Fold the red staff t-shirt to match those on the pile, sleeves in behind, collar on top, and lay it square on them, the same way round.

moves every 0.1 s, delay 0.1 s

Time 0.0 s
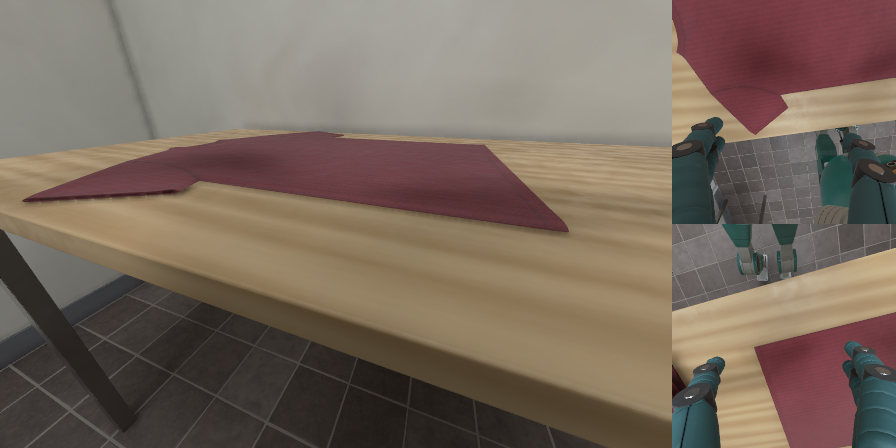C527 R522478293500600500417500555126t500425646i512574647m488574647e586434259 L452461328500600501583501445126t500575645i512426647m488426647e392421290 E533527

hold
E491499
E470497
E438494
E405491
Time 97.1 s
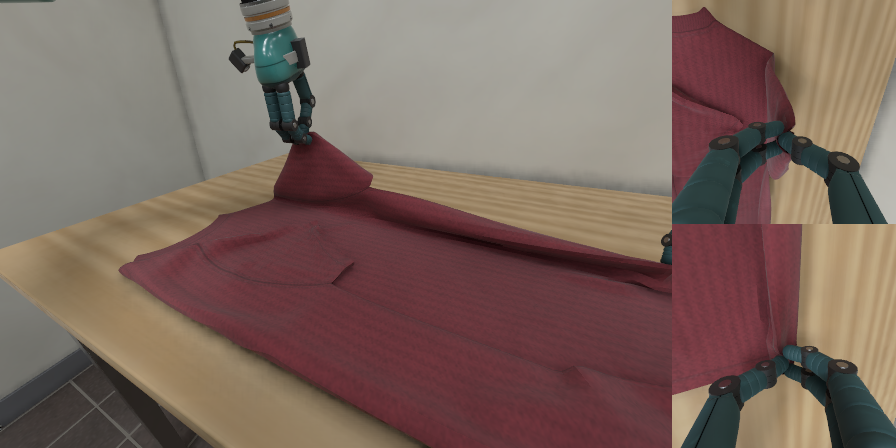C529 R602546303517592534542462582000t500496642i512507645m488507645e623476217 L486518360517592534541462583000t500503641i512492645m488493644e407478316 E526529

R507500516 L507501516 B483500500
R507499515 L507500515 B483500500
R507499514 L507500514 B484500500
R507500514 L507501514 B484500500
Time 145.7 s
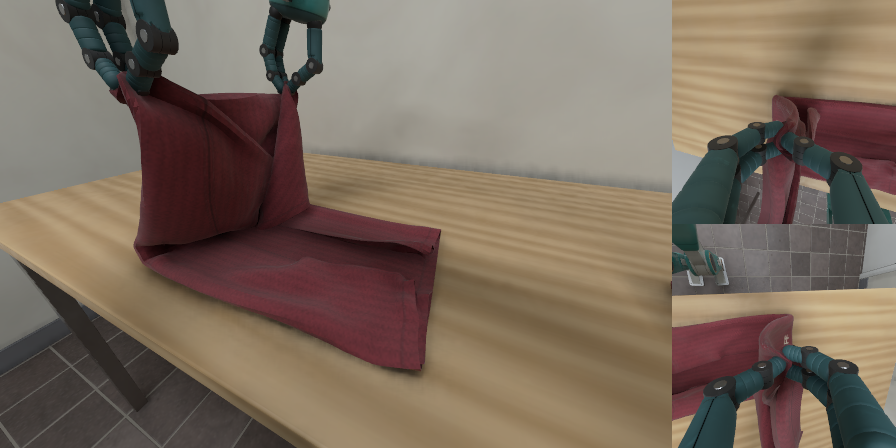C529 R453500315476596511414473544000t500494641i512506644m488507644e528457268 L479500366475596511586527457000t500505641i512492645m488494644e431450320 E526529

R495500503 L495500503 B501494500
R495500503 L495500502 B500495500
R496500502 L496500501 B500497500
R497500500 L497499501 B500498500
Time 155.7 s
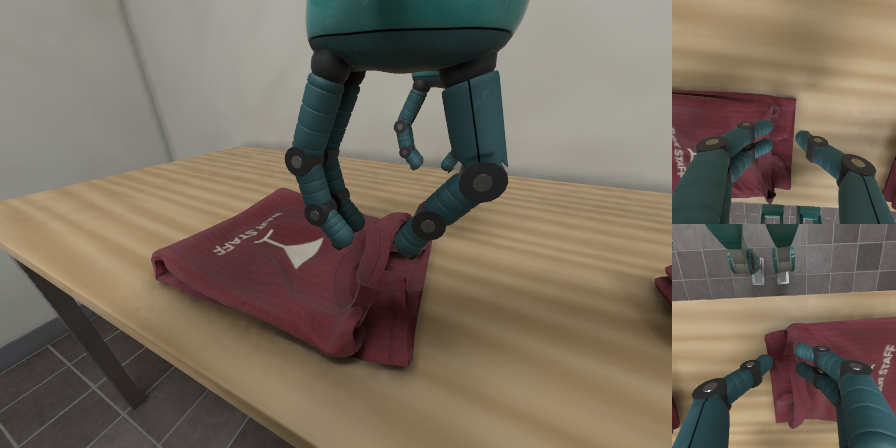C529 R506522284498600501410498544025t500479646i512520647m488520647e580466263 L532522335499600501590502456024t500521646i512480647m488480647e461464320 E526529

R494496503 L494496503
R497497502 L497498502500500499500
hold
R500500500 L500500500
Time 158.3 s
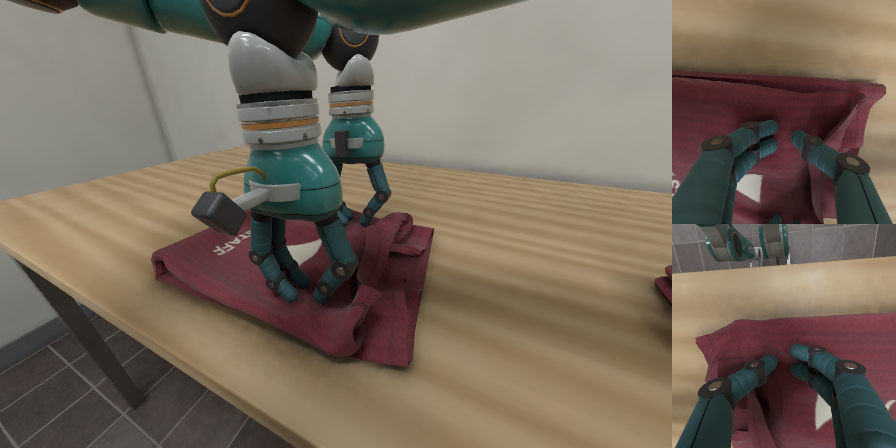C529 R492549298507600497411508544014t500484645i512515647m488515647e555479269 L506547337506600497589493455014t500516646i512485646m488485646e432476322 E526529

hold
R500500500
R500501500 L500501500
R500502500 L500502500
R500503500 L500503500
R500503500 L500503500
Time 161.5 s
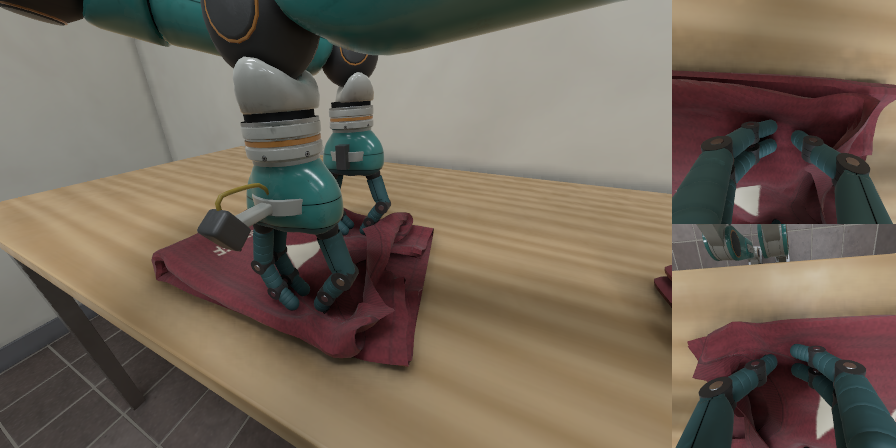C528 R493551298507600497411508544015t500484646i512515646m488515647e555480269 L507550337507600497589493455015t500517646i512484646m488484647e433478322 E526529

R503503499i500508501m500506501 L502502499i500495501m500494501
R504503498500500500500t500492500i500511501m500509500 L503502498500500500500t500505500i500493501m500492501
R504503498500500501500t500493500i500510501 L503502498i500493500m500492500
R504503499t500492500i500512501m500510500 L503502499500500501500t500506500i500492500m500491500
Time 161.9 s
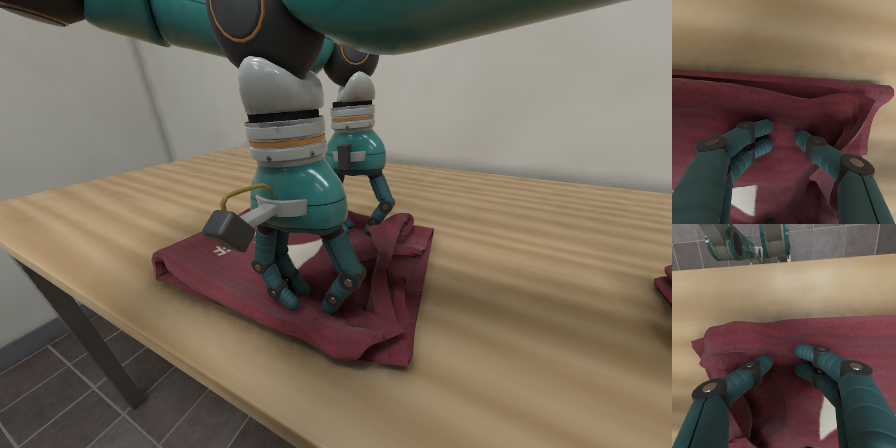C528 R494551297507600497411508544026t500478645i512521646m488521646e556480269 L508550336507600496589492456024t500521646i512479647m488479647e433478322 E526529

R503503499t500494500 L503502499t500504500i500493500m500492500
R503502499500500500500t500493500i500512501m500510501 L503502499501500501500t500505500i500492500m500491500
R503502499t500494500i500511501m500509501 L502502499t500504500i500493500m500492500
R502503499500500501500t500493500i500513501m500511501 L502502499t500505500i500491500m500490501
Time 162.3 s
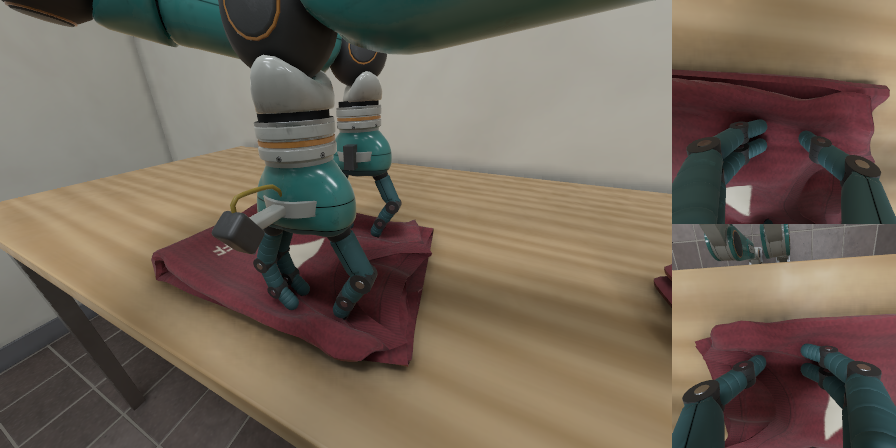C528 R495551297506600497411506544042t500469645i512529646m488528646e559481269 L510550336506600498589494456037t500526645i512472646m488472646e435478323 E526529

R502503499 L502502499500500501500t500504500
R502503498t500494500i500512501m500511501 L501502499t500505500i500492500m500490501
R502503498500500500500 L501502500
R502503499t500494500i500511501m500510501 L501503499t500505500i500493500m500491500
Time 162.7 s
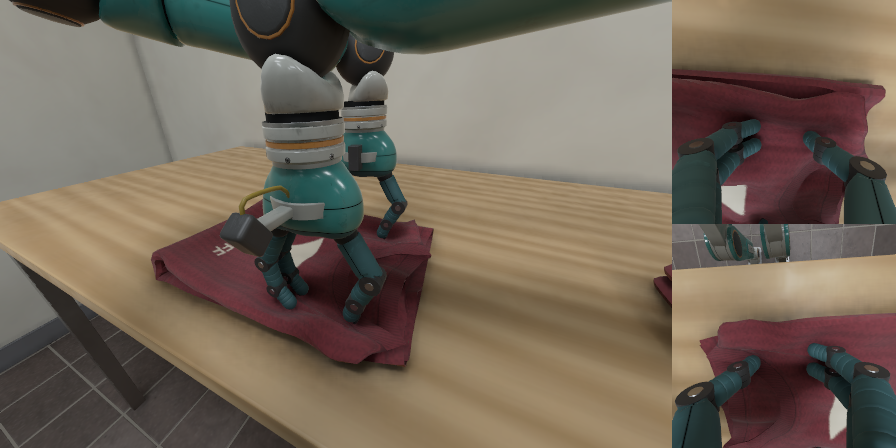C528 R496551296505600497410505544053t500464645i512535646m488534646e560481268 L510550335505600498590495456047t500530645i512466646m488467646e436478323 E526529

R502503499500500500500t500498500i500505501m500505501 L501503499t500504500i500494501
R502503499t500498499i500505500m500505500 L501502499500500501500t500505500i500493501m500491501
R502503499t500500501i500501500m500500501 L502502500t500504500
R502503498t500500501m500500501 L502503500t500505500i500493500m500491500
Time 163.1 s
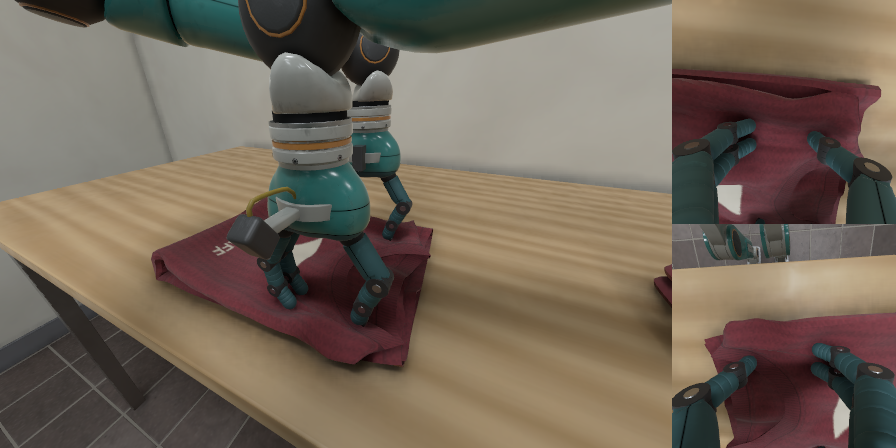C528 R497551296504600498410504544060t500461645i512539646m488538646e562481268 L512550334504600498589495456057t500535645i512461646m488461646e437478323 E526529

R503503498500500500500i500499500m500500501 L501503499500500500500t500504500i500495500m500493500
R503503498t500497500i500501500m500502500 L501503499t500506500i500493500m500492500
R504503498i500502501m500502500 L502502499i500495500
R504503498t500493499i500504500m500505499 L502502500500500500500t500506500i500493500m500491500
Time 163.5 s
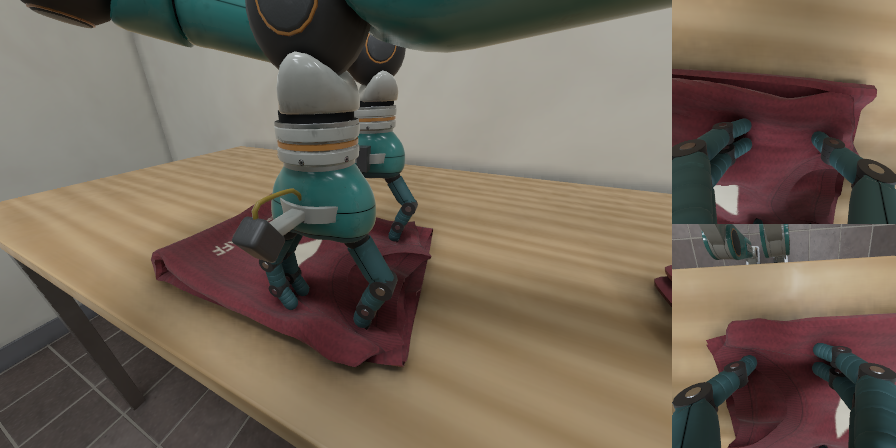C529 R498551295503600499410503544062t500460646i512540646m488540647e564481268 L513550334504600498589496456067t500540645i512456646m488456646e439478323 E526529

R504503498i500504501m500504500 L501503500t500504500i500495500m500493500
R504503498t500494500i500506500m500506500 L501503499t500505500i500494500m500492500
R503503498t500497500m500505500 L502502499
R503503498t500496500i500506500m500507500 L502502499t500506500i500493500m500491500
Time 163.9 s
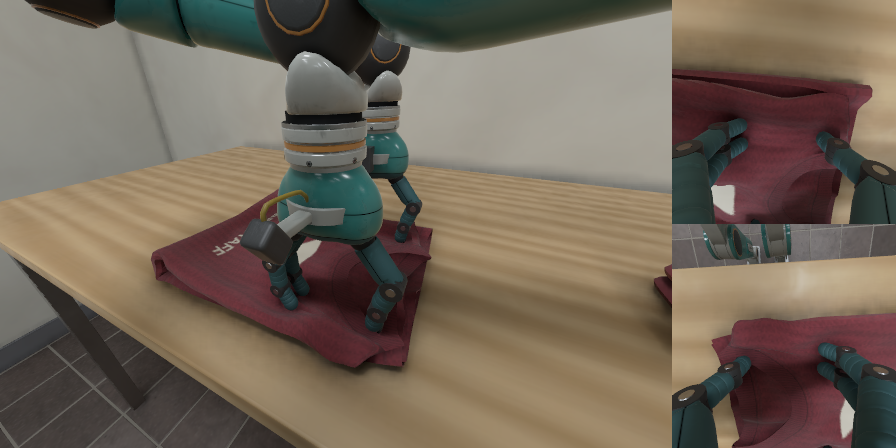C528 R499551295503600499410503544075t500454645i512546647m488545646e565481267 L514550333504600499589496456076t500545645i512451646m488451646e440478323 E526529

R503502498499500500500t500497500i500505500m500506500 L502503499500500500500i500495500m500493500
R503502498t500495500i500507500m500508500 Lt500505500i500494500m500492500
R503503499i500506500m500507500 L501502500
R503502499t500495500i500508500m500508500 L501502500t500505500i500494500m500492500
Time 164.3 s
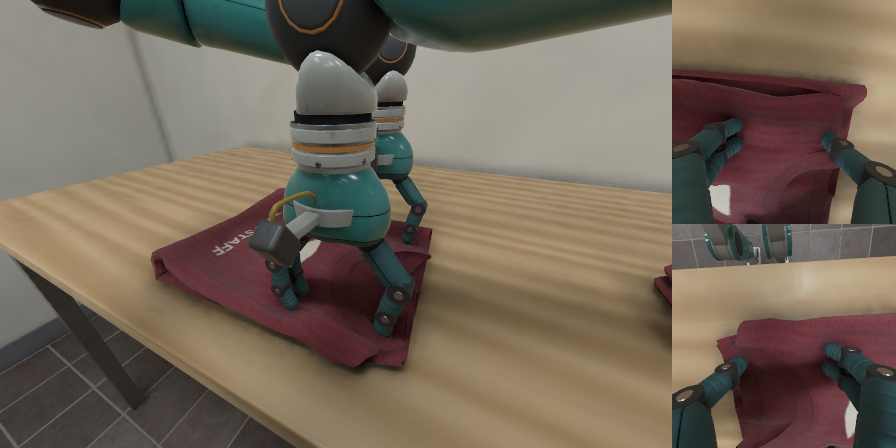C528 R500552294502600499411502545084t500450645i512551646m488551646e567481267 L515550333503600499589497455087t500550645i512446646m488446646e441478323 E526529

R502502499t500496500m500507500 L501502499m500494500
R502502499t500495500i500508500m500509500 L502503499t500507500i500494499m500492499
R502502498t500496500 L502503499t500507500
R503502498t500495500i500507499m500508499 L502502499t500510499i500493499m500492499
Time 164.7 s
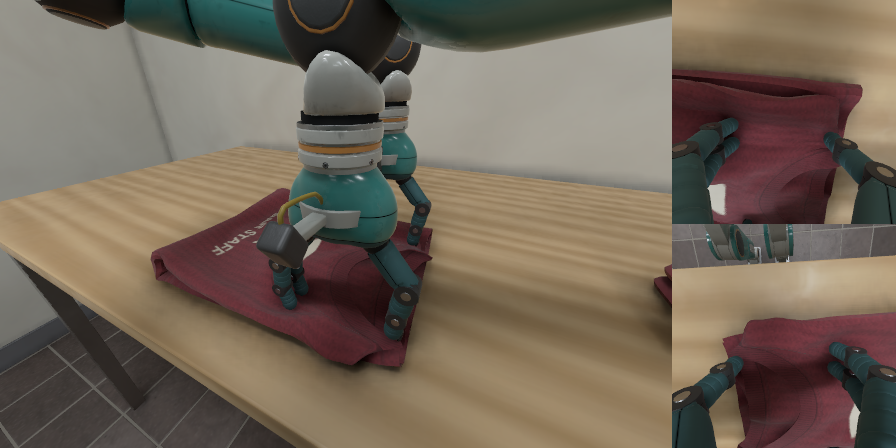C528 R502552294502600499410502545096t500445645i512558647m488558647e568481267 L516550332503600499589497455094t500553646i512442646m488442646e442478323 E526529

R503502499t500496500 L501502499500500500500t500510499
R502502499t500495500i500506499m500507499 L502502499t500512499i500493500m500492500
R502502498t500496500 L502502499t500512498m500493499
R503502498t500495500i500506500m500506500 L503502499499500500500t500514498i500494500m500492499
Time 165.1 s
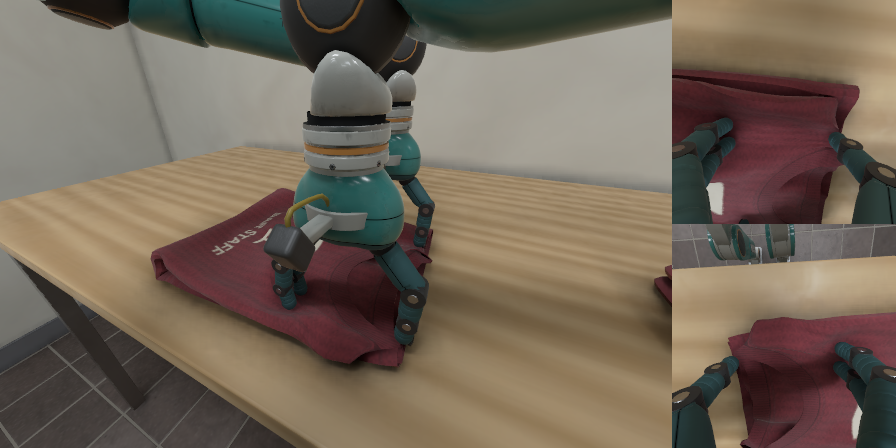C529 R503552293502600499410502544106t500440646i512563646m488564646e569481266 L517550332503600499590497456106t500559646i512436646m488437646e443479322 E526529

R503502499500500500500 L503502499m500493499
R502502499t500495500i500506500m500505500 L503502498t500515497i500495500m500491499
R502501498i500504500 L503502498
R502501498t500495500i500505500m500505500 L503502498t500514496i500494499m500492498
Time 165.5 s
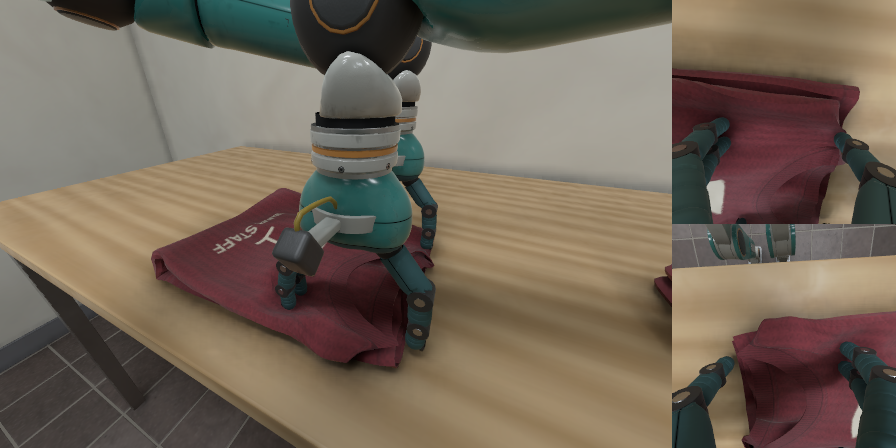C529 R504552292502600499411502545117t500435645i512569646m488569646e571481266 L518550331502600499590498456116t500565646i512433646m488432646e444479322 E526529

R503502499i500503500 L504502499t500512496
R503502499t500495500i500504500m500505500 L504502499t500512496i500492499m500492498
R503501498t500497500 L504502498t500511497m500494499
R502501498t500496500i500504500m500505500 L504502498500500499500t500512497i500490498m500493499
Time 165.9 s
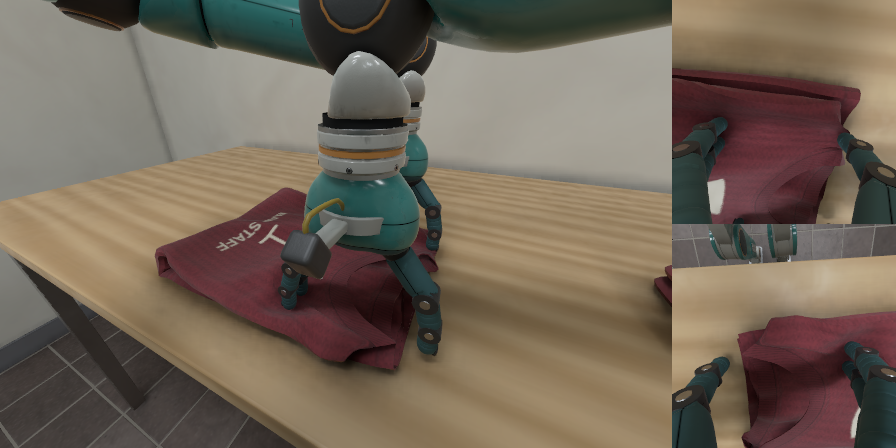C529 R505552292502600499411502545126t500430645i512574646m488574646e572481265 L519550331502600499590498456124t500568645i512430647m488425645e445479322 E526529

R502501499m500503500 L504502498t500510498m500496500
R502501499t500497500i500502500m500503499 Li500490497m500497500
Lt500509498i500492497m500499500
Ri500500501m500500499 Lt500508498m500500501
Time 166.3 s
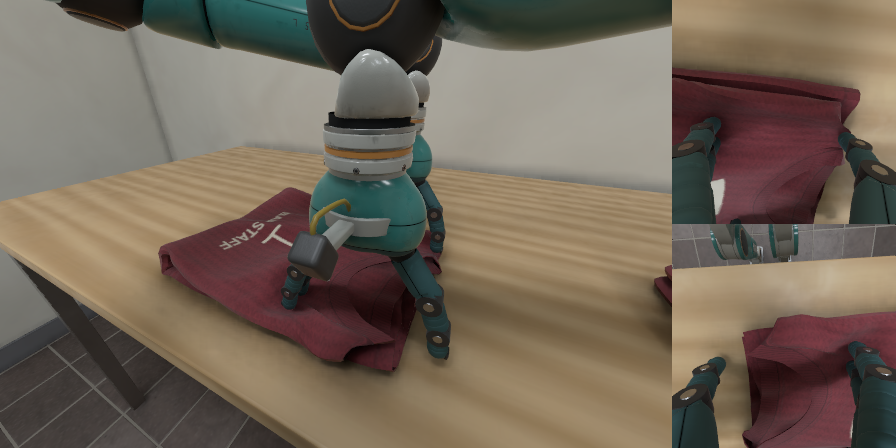C529 R506552291502600499411502545126t500426645i512577646m488577646e573481265 L520550330501600499589498455126t500570646i512422646m488422645e446479322 E526529

Ri500499501m500499501 Li500498499m500501500
Ri500498501m500498501 Li500499499
Ri500497501m500497501 Li500500499m500502500
Rm500497501 Lt500508497i500501500
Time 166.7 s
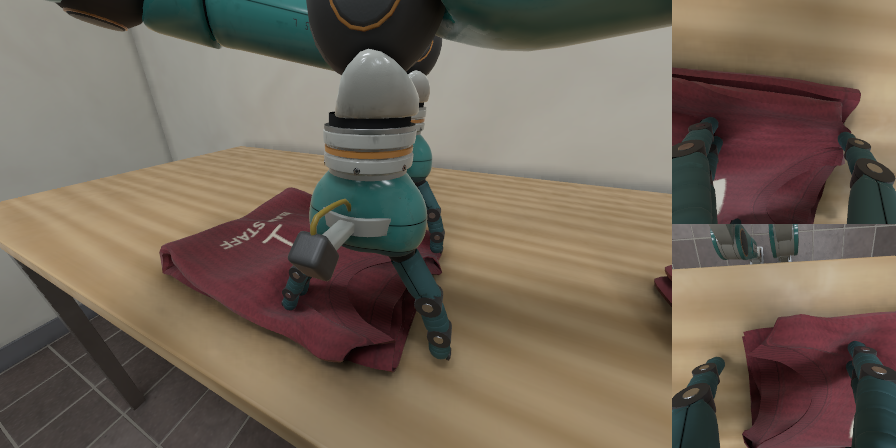C529 R506552291502600499411502545126t500425645i512577646m488577646e573481265 L520550330501600499589498455126t500570647i512422645m488423646e446479322 E526529

Ri500497501m500497501 Lt500509497i500501500m500502500
hold
Ri500497500m500497501 Lt500509497i500502501
Lm500501500
Ri500497500m500497501 Lt500500499i500503501
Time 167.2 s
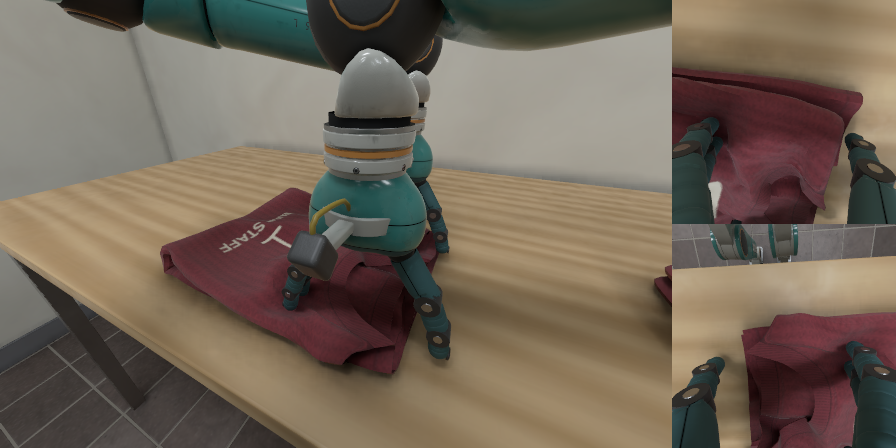C529 R506552291501600499411502545126t500425645i512575646m488575646e573481265 L520551330502600499590498455126t500579644i512422645m488424645e447479322 E526529

Ri500497501 L501501500t500497501i500504502m500503502
Li500505502m500504502
Lt500498501i500505502
Li500506502
Rm500497501 Li500506502m500505502
hold
R500500500 L501499500i500505502m500505502
R500497500 L501497500i500505502
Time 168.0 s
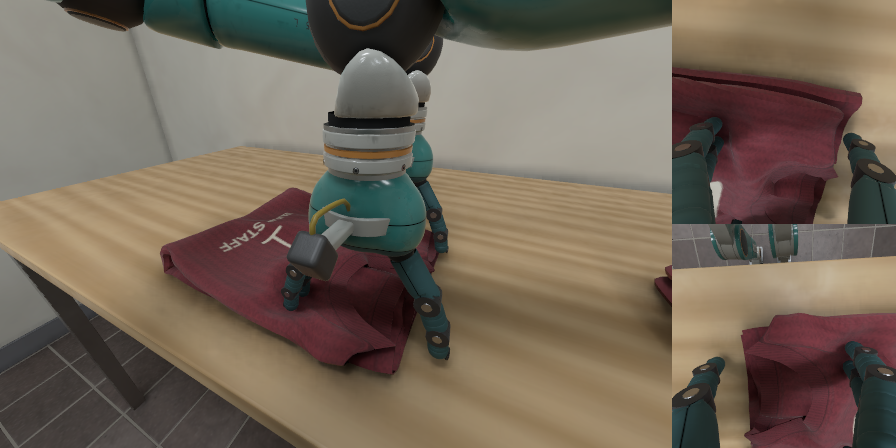C529 R506552291501600499411502545126t500425645i512574646m488574646e573481265 L520550330501600499590498456126t500575645i512425646m488425646e447479322 E526529

R501494500 L501493500m500505502
R501491499500500500500i500498501m500498501 L500490500500500500500
R500488499i500500501m500500501 L500487500i500501501
R499485500t500502500m500500499 L500485500t500497500i500500499m500501499
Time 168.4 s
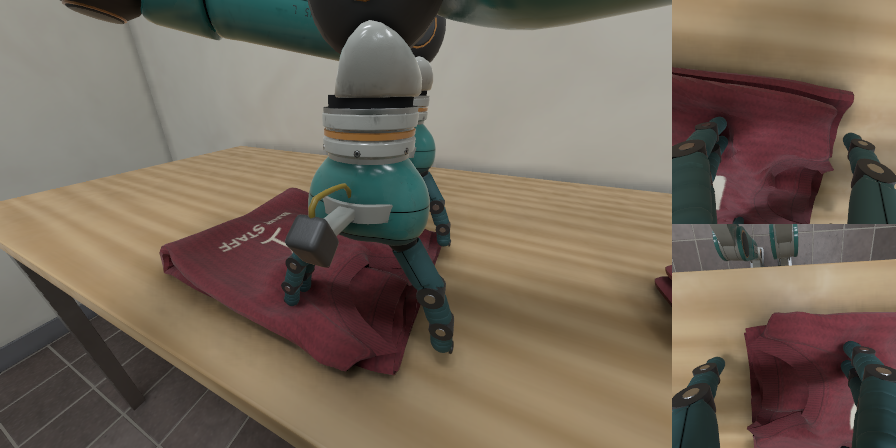C529 R506549291502600499411502545126t500425645i512572647m488572647e573480265 L520547330502600499590498456126t500575646i512430648m488429648e446477322 E526529

R499483501500500501500t500505502i500497501m500497501 L500483501t500495502i500502500m500501500
R500483500t500503500i500497499m500498499 L500482501t500497500i500500499m500500499
R501483500499500499500t500503500i500496499m500497499e499486501 L501482500499500499500t500495502i500502501m500502501
R501483500499500497500t500503499m500497499 L503483500498500498500t500486503i500509502m500510502
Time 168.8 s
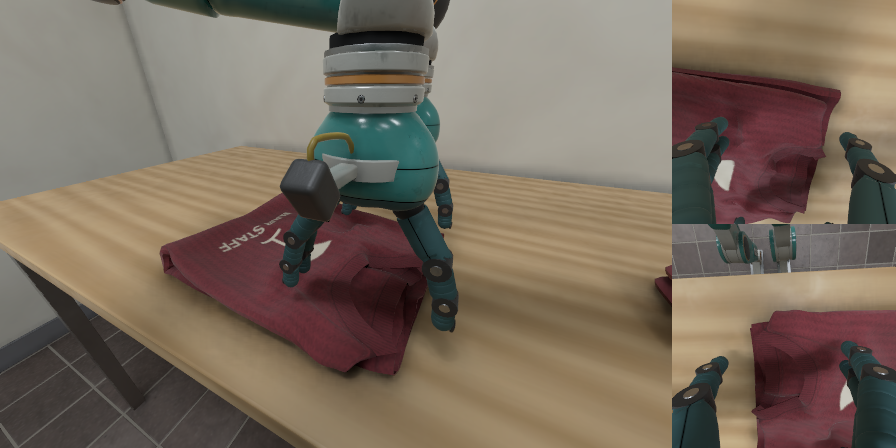C529 R506541291501600499410501545124t500429646i512569648m488570647e574476265 L520539330502600499590498456123t500571646i512431648m488430648e446474323 E526529

R502483499499500496500t500503499i500497499m500496499 L504483501498500497500t500497499i500503499m500503499
R503484498498500496500t500504500i500496500m500495500 L506485500498500496500
R504483498498500496500t500503500i500495500 L508484500499500496500t500503497i500499498m500499498
R505484497498500496500t500503500i500495500m500495500 L510484499499500497500t500500499i500502499m500502499
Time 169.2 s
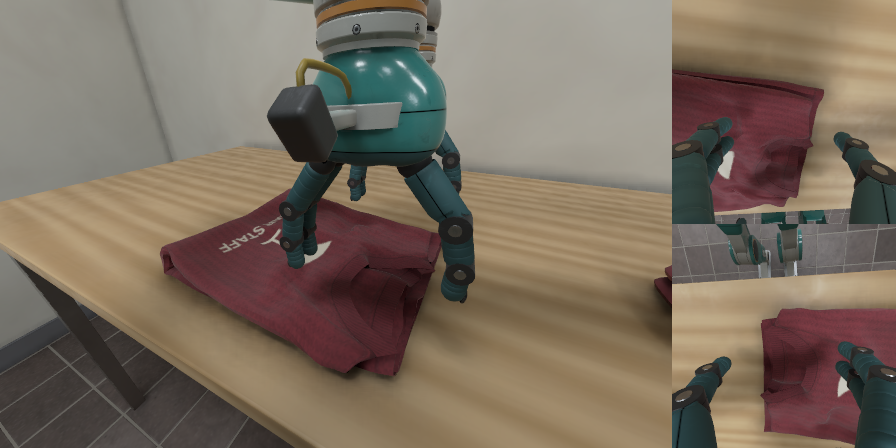C529 R507534290506600497411507544115t500433646i512566647m488565647e573470266 L522533330507600497589492456114t500566646i512435647m488435647e445471323 E526529

R506484497498500497500t500503500i500495500m500496500 L512484500498500497500t500497499i500504499m500504499
R508484496498500497500t500503500i500496500m500495500 L513485500498500496500t500495500i500504500m500504500
R509484496498500496500t500503500i500496500m500496500 L514486499498500496500i500504500m500504500
R509485496498500496500t500507500i500495500m500495500 L515486499498500497500t500497500i500505500m500505500
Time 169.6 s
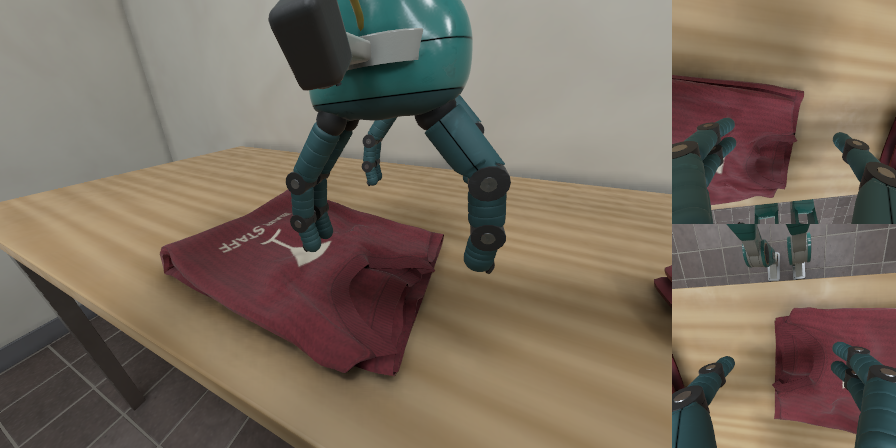C529 R510527289511599494411512544106t500437646i512560647m488560647e573466266 L527526330512599494589487456107t500563646i512439647m488439647e447469323 E526529

R509485495498500496500t500503500m500495500 L516487500498500497500t500498500i500505500
R509487495499500497500t500506500i500495500m500495500 L516489499499500497500t500494500i500505500m500505500
R508489496499500498500t500502500i500495500m500495500 L514491499499500497500t500497500i500505500m500505500
R507491497499500498500t500506500i500495500m500495500 L512493499499500498500t500494500i500505500m500505500
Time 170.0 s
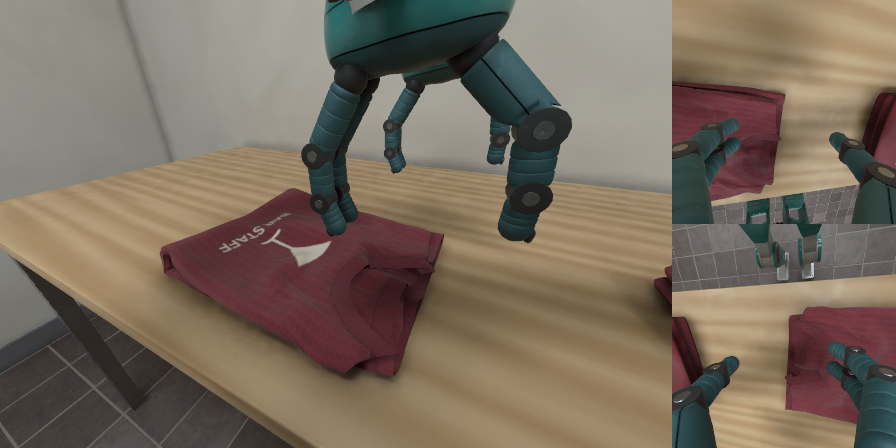C529 R514521287516598492412518544096t500442646i512555647m488554647e574462265 L534520329516598492588482456097t500558646i512444647m488444647e451468322 E526529

R505494498499500498500t500502500i500495500m500495500 L509495500499500498500t500493500i500505500m500505500
R503496498t500503500i500496500 L506496500t500497500i500505500m500505500
Rt500503500 Lt500498500
Rt500504500 Lt500499500i500502500m500502500
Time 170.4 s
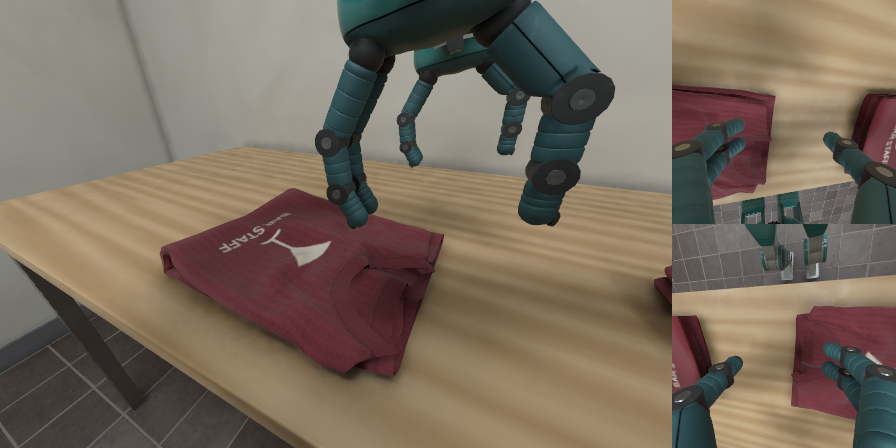C529 R516518286518598491412520543087t500446646i512550647m488549646e575460265 L538518329519598491588479456086t500553646i512450647m488450647e454467322 E526529

R500500500t500502500 Lt500497500
Rt500505500i500495500m500495500 Lt500496500i500505500m500505500
Rt500502500i500499500m500499500 Lt500498500i500501500m500501500
Rt500505500i500496500m500497500 B500502500
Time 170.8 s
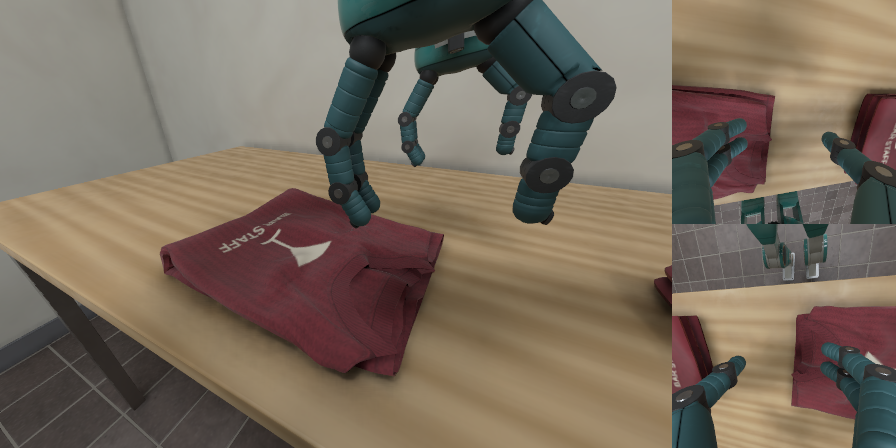C529 R516518286518598491412520543081t500450646i512547647m488547646e575459265 L538518329519598491588479456080t500550646i512453647m488453647e454467322 E526529

Rt500499500i500502500m500502500 Li500498500m500498500 B500506500
Rt500499500 B500511500
B500516500
B500520500
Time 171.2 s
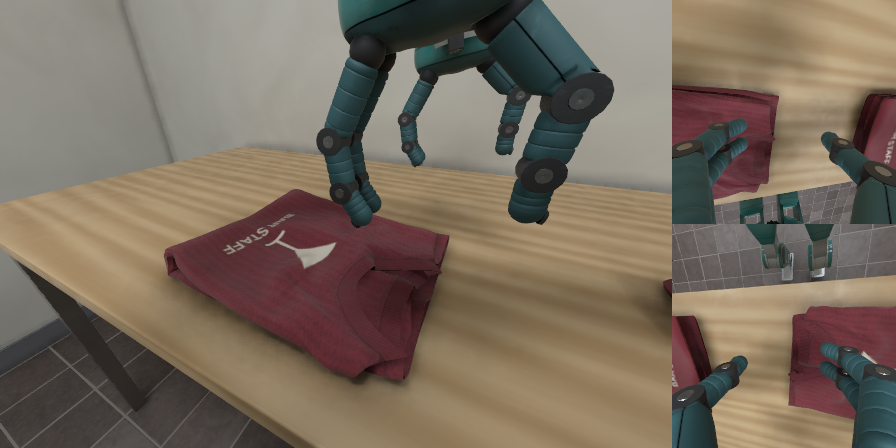C529 R516518286518598491412520543081t500450646i512548647m488548647e575460265 L538518329518598491588479456081t500550646i512452647m488452647e454467322 E526529

B500524500
B500527500
B500530500
B500533500
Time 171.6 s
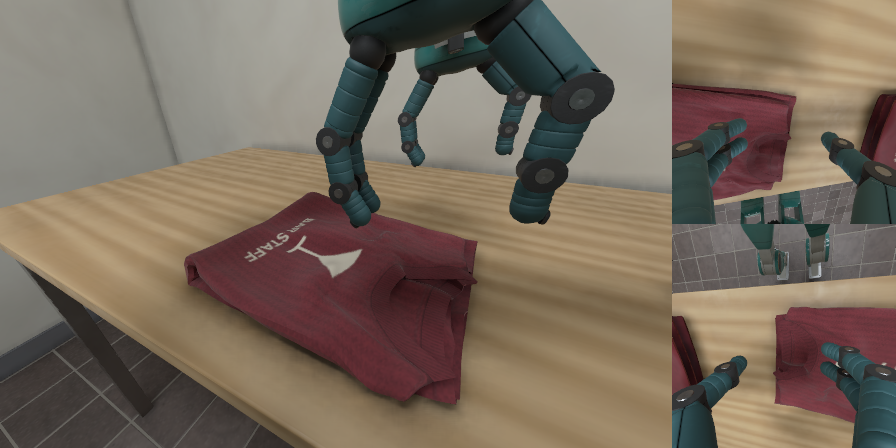C529 R516518286518598491412520543081t500450646i512548647m488548647e576460264 L538518329518598491588479456081t500550646i512452647m488452647e455467321 E526529

B500535500
B500536500
B500537500
B500538500
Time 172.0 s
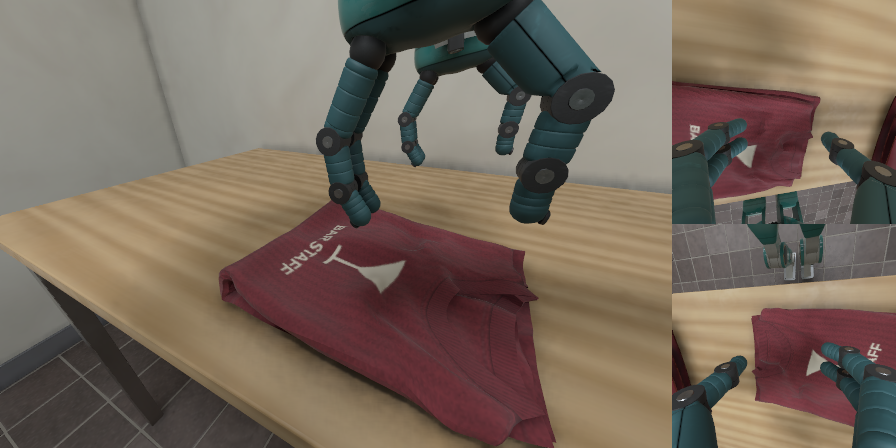C529 R516518286518598491412520543081t500450646i512548647m488548647e575460265 L538518329518598491588479456081t500550646i512452647m488452647e454467322 E526529

B500538500
B500538500
B500536500
B500534500
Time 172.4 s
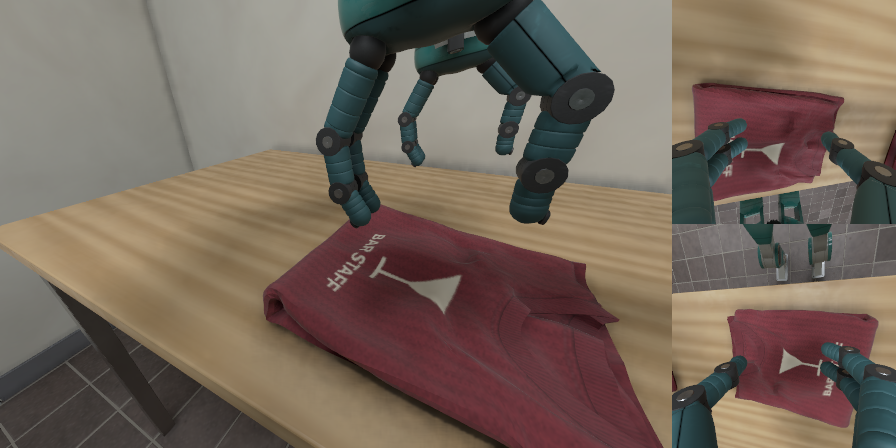C529 R516518286518598491412520543081t500450646i512548647m488548647e577460264 L538518329519598491588479456081t500550646i512452647m488452647e456467321 E526529

B500532500
B500530500
B500527500
B500523500
